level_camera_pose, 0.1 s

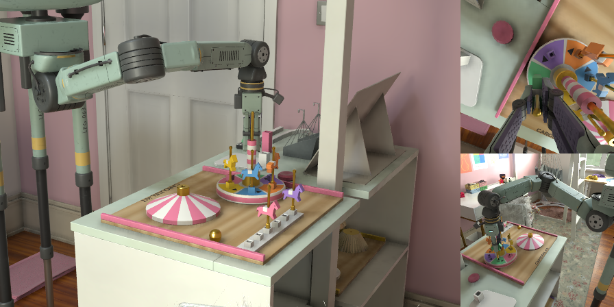R 64 474 1709, 1 100 0, -2 0 -100, 13. Base. Camera 1364, 0 28 96, 100 -1 0
R516618677501600500498500400013 B500500500

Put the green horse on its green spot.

R516620677501600500498500400000
